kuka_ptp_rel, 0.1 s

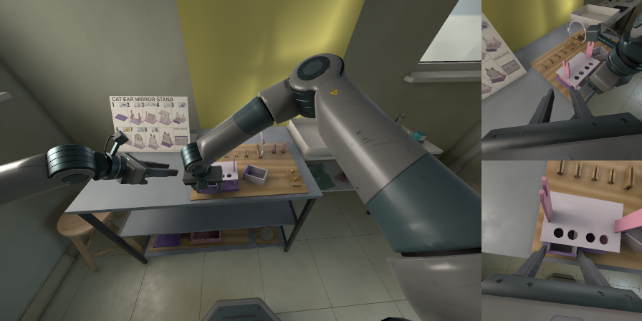R joints 106 -4 -120 102 -100 61 108, 561 105 50, 32 1 -95, 3 -100 0, 78. L joints 76 72 -78 136 61 -51 -145, 562 234 171, 58 -45 -68, -61 -79 1, 40. Torso joints 618. Base. Head -3 42. Camera 139 -2 590, 74 -4 -67, -5 -100 0

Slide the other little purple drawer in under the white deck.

R: PTP_REL {A1 0.08, A2 -1.38, A3 -0.92, A4 2.28, A5 -4.35, A6 2.65, A7 5.27}
L: PTP_REL {A1 0.00, A2 -0.05, A3 -0.01, A4 -0.04, A5 0.00, A6 -0.03, A7 0.00}
